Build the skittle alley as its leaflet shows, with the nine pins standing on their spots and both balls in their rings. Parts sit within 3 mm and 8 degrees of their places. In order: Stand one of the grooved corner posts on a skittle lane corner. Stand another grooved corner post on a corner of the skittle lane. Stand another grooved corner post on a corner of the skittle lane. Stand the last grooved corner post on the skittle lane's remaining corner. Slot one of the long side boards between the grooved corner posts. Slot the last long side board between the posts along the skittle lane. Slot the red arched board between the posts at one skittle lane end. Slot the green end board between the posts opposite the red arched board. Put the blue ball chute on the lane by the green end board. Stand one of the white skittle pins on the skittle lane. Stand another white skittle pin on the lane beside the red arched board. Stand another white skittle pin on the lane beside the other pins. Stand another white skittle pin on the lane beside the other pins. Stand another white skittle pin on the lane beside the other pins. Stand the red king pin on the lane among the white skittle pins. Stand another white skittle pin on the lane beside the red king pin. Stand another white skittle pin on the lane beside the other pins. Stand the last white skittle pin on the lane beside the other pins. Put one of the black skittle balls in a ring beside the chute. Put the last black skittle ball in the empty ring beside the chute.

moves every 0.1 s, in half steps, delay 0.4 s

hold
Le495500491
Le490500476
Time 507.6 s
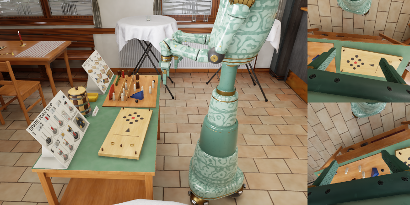C530 R540663660501600499482500402110e611607652 L516654579500600501481501402110e582605550

Le486500469
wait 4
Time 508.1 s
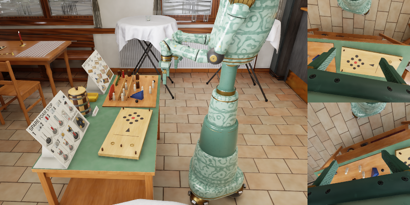C530 R540663660501600499482500402110e611607652 L516654580500600500481500402110e581605547

B502497504
B505490513
B510481525
B516472537
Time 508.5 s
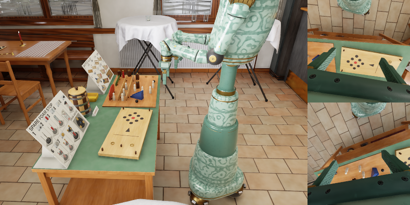C530 R540663660501600499482500402110e611607652 L516654579500600501481501402110e580605545

B521465548
B524459557
B528453565
B531449570
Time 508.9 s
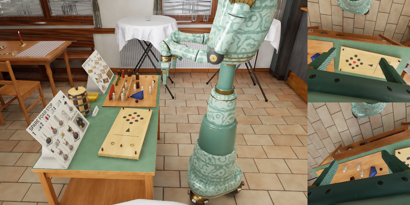C530 R535663661500600500487500401110e607607657 L515654579500600501486501401110e580605548

B533447574
B533445575
B533445575
B532447573
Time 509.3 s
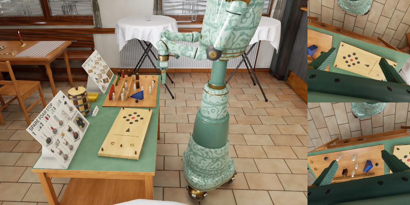C530 R515663666500600500505500400110e589607673 L511654582500600501505501400110e581605562

B530451568
R503498496 B527455562
B523461553
B519468543
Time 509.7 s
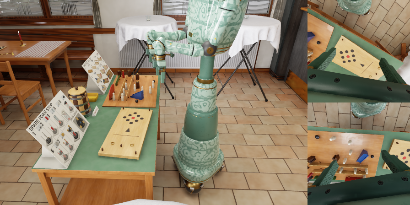C530 R490663668501600500528499404110e561607690 L505654585500600501527501404110e579605580

B514476532
B508485520
L505498497 B503494508
hold
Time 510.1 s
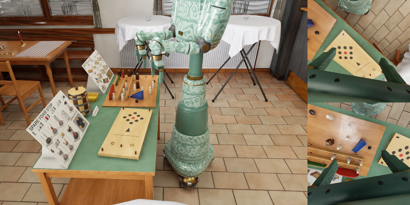C530 R471663664501600500544499410110e536607699 L501654585500600501544501410110e573605594

hold
hold
hold
hold
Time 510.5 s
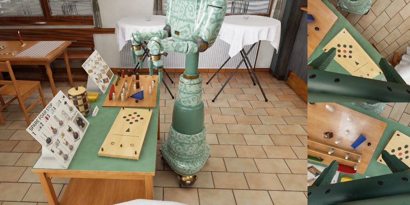C530 R466663662501600500549499413110e526607701 L499654585500600501548501412110e571605599

Le505498470
L502498499e509494439
Le509490427
Le506484425
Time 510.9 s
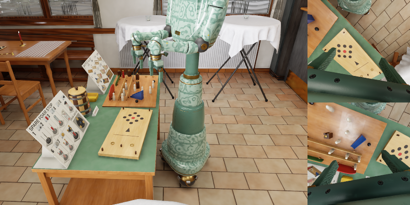C530 R466663662501600500549500413110e526607701 L499654585500600501548501412110e571605599

Le501478425
Le497472425
Le494468429
Le489462431
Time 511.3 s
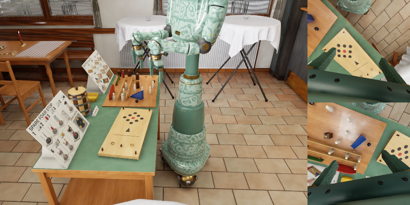C530 R467663662501600500549500413110e526607701 L500654585500600500548500412110e572604589

R499496503500500500460 L503496496e490462438
R487486518500504500460 L509484484e503472451
R477472537500508500460 L518466470
R466458556500512500471 L530450455
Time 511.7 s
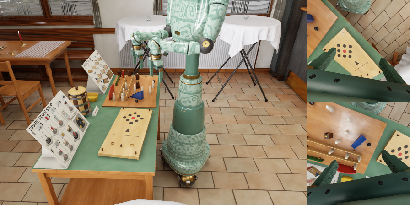C530 R466663662501600500549500413110e526607701 L500654585500600500548500412110e571598573

R460448571500516500500 L538438444
R460444578500516500500 L543434439
R461444580500516500500 L544432438
R465444584502518499500 L544430438
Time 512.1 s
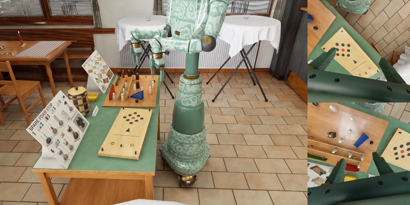C530 R463659667501600500545499411053e526607702 L502649580500600500548501412110e572592562

R471444586502518499500e474492489 L544430438
R474442588503516501500 L546430437
R477442589501516502500 L548430441
R484442590500518500500 L551430442
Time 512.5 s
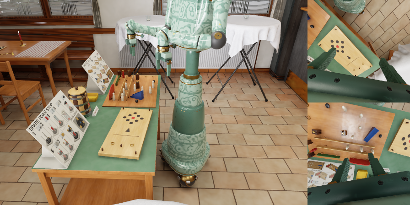C530 R454647685501600499534499406048e523607701 L512635567499600501548501412110e582585550

R489442591502518499500e445470443 L550430440e551442468
R494442591503516501500e433458433 L550430440e551442473
R500442590502516499500e425450444 L551430442
R509442590504518498500e421448467 L552430443
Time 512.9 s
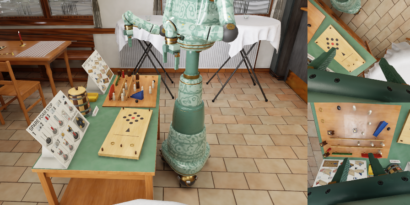C530 R448635704500600499521499402048e516605697 L522619553499600501548501412110e592573540

R512442591504518498500e422450489 L553430447
R516444591502516499500e421450505 L552436452
R519444587502516499500e426450519 L542446460
R521448582502516499500e434452526 L532458467
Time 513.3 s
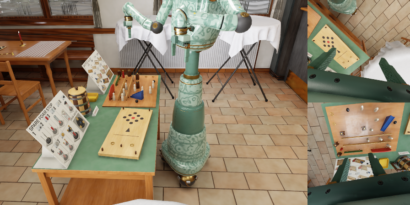C530 R447622724500600499509499400048e502596685 L533604540499600501548501412110e604559534

R519452571502514499500e443454530 L522470477
R517464554502510499500e458464524 L511486490
R512474536502508499500e472476519
R508486519e487490509 L502500499
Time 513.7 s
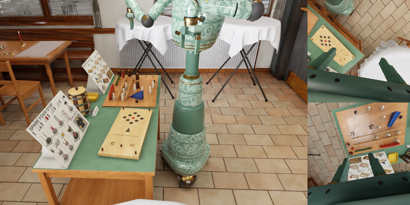C530 R451610743500600499496499400048e485585685 L543591531499600501548501412110e615545532

hold
hold
hold
L501500502
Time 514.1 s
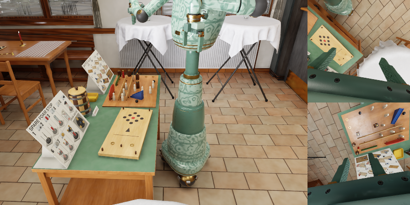C530 R454603753500600500489500401048e476577691 L545589529500600501548501412110e617541532

R498504501 L501504502
R498510501e496504497 L500510500e500506500
R500516500e493508495 L500516500e500512500
R502522499e493514495 L500522500e502518499
